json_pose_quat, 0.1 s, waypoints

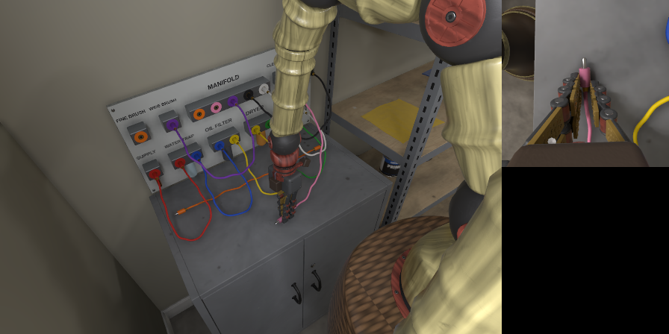R 482 80 27, -8 7 -99, 95 32 -6, 12. Base. Camera -45 309 781, 71 -19 -68, -36 -93 -11
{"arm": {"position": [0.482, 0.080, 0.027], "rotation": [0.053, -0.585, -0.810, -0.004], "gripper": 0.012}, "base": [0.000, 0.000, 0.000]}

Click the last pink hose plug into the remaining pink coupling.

{"arm": {"position": [0.505, 0.082, 0.097], "rotation": [0.050, -0.653, -0.756, -0.008], "gripper": 0.000}}
